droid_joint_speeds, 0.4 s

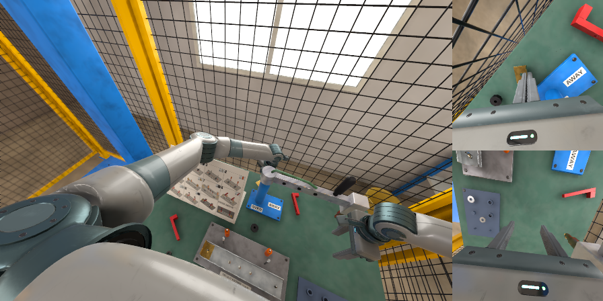R joints 78 61 -112 131 64 -70 -14, 407 -304 1012, 0 1 -100, 100 -1 0, 72. L joints 63 8 -93 64 68 -73 21, 640 6 888, 0 0 -100, -64 -77 0, 2. Torso joints 939. Base. Camera 130 29 1667, 63 27 -73, 39 -92 0

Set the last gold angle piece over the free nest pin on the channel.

[0.00, 0.00, 0.00, 0.00, 0.00, 0.00, 0.00, 0.44, 0.17, 0.11, 0.08, 0.33, 0.07, -0.23, 0.15, 1.00, 0.000, 0.000, 0.000, 0.000]
